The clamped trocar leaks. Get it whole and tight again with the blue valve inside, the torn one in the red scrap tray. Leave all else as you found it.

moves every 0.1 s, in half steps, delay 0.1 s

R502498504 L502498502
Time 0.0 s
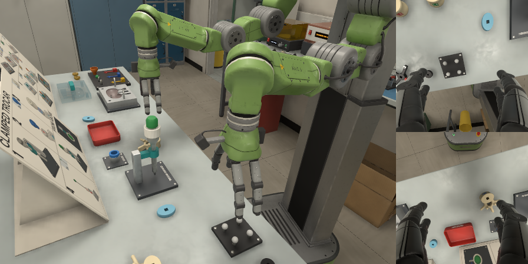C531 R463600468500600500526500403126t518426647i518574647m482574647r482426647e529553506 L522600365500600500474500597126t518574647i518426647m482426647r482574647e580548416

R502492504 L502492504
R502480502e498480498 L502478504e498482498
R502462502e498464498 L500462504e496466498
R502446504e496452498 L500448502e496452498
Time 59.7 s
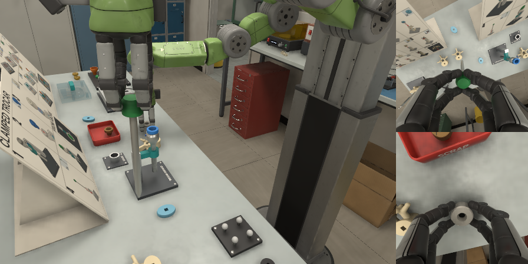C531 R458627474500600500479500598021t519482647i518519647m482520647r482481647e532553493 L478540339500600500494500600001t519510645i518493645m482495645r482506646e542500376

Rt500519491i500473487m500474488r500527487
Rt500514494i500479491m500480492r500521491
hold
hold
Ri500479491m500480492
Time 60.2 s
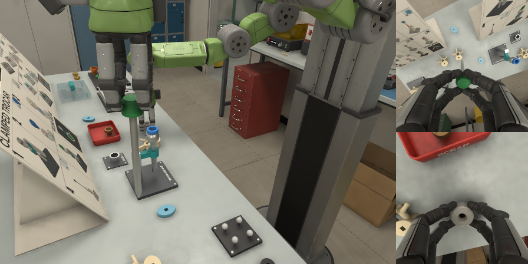C531 R458627474500600500479500598018t519484646i518517646m482518646r482482646e532553493 L478540339500600500494500600001t519510645i518493645m482495645r482506646e542500376

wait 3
R502480500500492500500
R502460500500482500500
R502432498500474500500
R503412492500468500500t499515494i500476489m500477490r500524490
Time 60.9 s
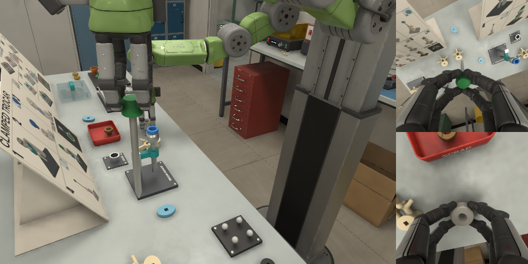C531 R458620473500600500469500595018t519484646i518517646m482518646r482482646e533551493 L478540339500600500494500600001t519510645i518493645m482495645r482506646e542500376

R507400475500466500500t499517493i500473487m500474489r500527488
R513400456500466498500t499519491i500470485m500472486r500529486
R517408436500468498500
R521420419500466498500i500471486m500472487
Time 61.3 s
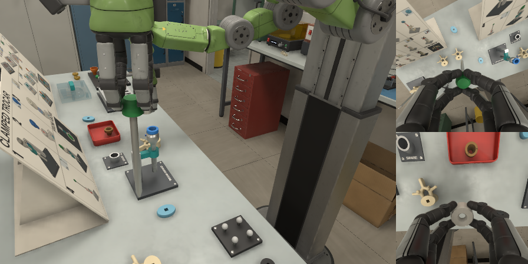C531 R459602467499600500450500586017t519484646i518517646m482518645r482483646e533543491 L478540339500600500494500600001t519510645i518493645m482495645r482506646e542500376

R523434407502466500500
R526444400500466500500
R526450396500466498500t499516493i500475488m500477490r500525489
R528458396500468498500t499513495i501479491m501480492r501521491
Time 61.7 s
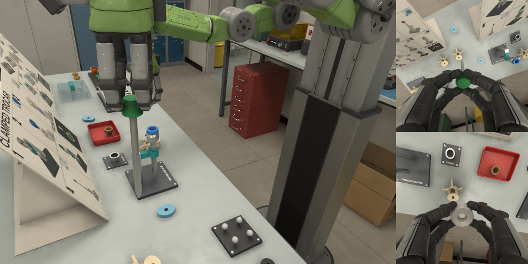C531 R463590448499600500431499572017t519484646i518517646m482518645r482483646e531537483 L478540339500600500494500600001t519510645i518493645m482495645r482506646e542500376

R528464394498468500500t499515493i501476488m501477490r501524489
R528472394498466500500t499518492i501473487m501474488r501527487
R528474394498466500500t499519491i501472486m501473487r501528486
R526478396498466500500m501473487r501528486
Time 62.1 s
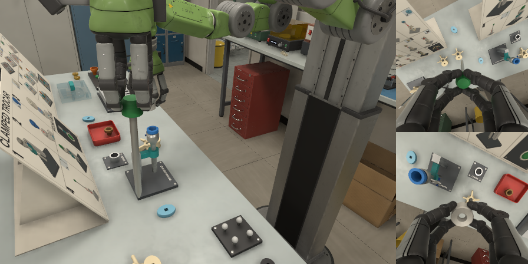C531 R469583426500600501416499554017t519484646i518517646m482518645r482483646e528532473 L478540339500600500494500600001t519510645i518493645m482495645r482506646e542500376

R523484409498468500500i501472486m501473487
R519490423498468500500
R516504446498466500500
R510518469498466500500
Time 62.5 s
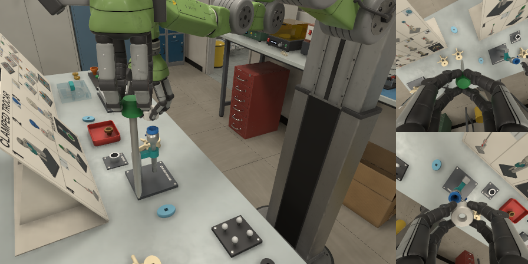C531 R473580408500600501405500533017t519484646i518517646m482518645r482483646e525528463 L478540339500600500494500600001t519510645i518493645m482495645r482506646e543500376

R505526489498466500500
R502526500498468500500
R500524504498472500500t499513495i501479491m501480492r501520492
R500520504498476500500i501480491m501481492r501520492
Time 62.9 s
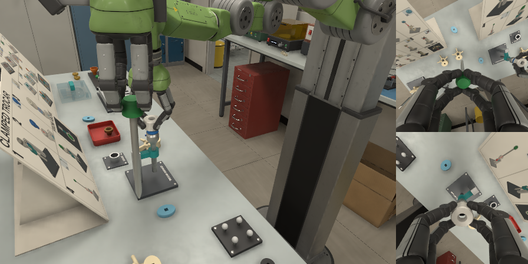C531 R474586405500600500400500507017t519484646i518517646m482518645r482483646e525530462 L478540339500600500494500600001t519509645i518493645m482495645r482506646e543500376

R500514502500484500500i501480491m501481492r501520492
R502510502500490500500i501480492m501481493r501520492
hold
Rt499514494i501479491m501480492r501522491
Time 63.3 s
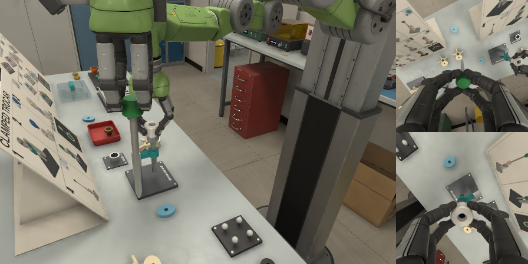C531 R474588405500600500400500499017t519484646i518517646m482518646r482482646e526527463 L478540339500600500494500600001t519509645i518493645m482495645r482506646e543500376

Rt499513495i501480492m501481493r501520492
Ri501480492m501481493r501520492
R502500502500508500500t499514494i501478490m501479491r501522490e498496498
R500500502500546500500t499516493i501475489m501476490r501525489
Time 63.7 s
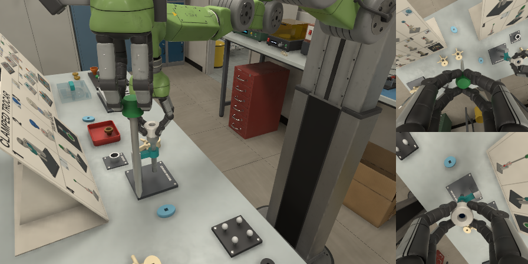C531 R474588405500600500400500504017t519484646i518517646m482518646r482482646e526526463 L478540339500600500494500600001t519509645i518493645m482495645r482506646e542500376

R500500502500588500500t499518492i501473487m501474488r501527487
R500500502500612500500t499516493i501475489m501476490r501525489
R500500502500616500500t499518492i501473487m501474488r501527487
R500500502500618500500i501473487m501474488r501527487
